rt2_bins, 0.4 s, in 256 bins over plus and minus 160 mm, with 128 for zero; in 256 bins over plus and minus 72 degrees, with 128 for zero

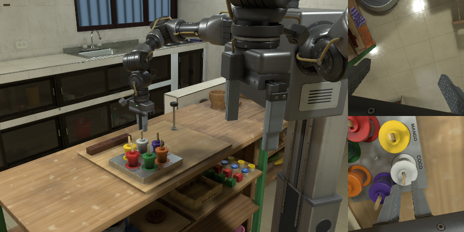R 398 -435 149, -1 -1 -100, 51 -86 0, 19. L 382 424 490, 0 0 -100, 0 100 0, 110. Base. Camera 618 835 677, -26 -90 -35, -96 27 0

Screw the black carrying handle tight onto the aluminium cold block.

0 84 74 143 128 128 132 171 128 128 128 128 128 128 0 128 128 128
